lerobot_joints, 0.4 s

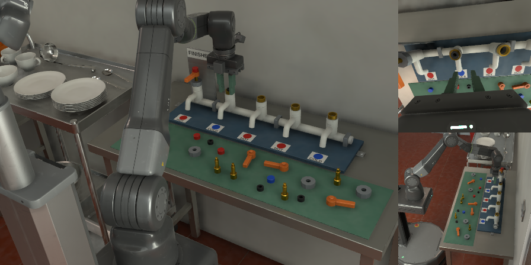R joints -20 53 54 0 73 20, 688 160 132, 0 0 -100, 0 -100 0, 29. Torso joints 452. Base. Camera -482 -611 894, 66 51 -55, 56 -82 -9
{"j1.pos": -20.0, "j2.pos": 52.8, "j3.pos": 54.1, "j4.pos": 0.2, "j5.pos": 73.0, "j6.pos": 20.0, "grip.pos": 26, "t1.pos": 451.7, "forward.pos": 0.0, "left.pos": 0.0, "turn_left.pos": 0.0}

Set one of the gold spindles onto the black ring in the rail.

{"j1.pos": -19.3, "j2.pos": 42.7, "j3.pos": 76.6, "j4.pos": 0.3, "j5.pos": 60.9, "j6.pos": 19.3, "grip.pos": 24, "t1.pos": 451.7, "forward.pos": -0.2, "left.pos": 0.0, "turn_left.pos": 0.0}
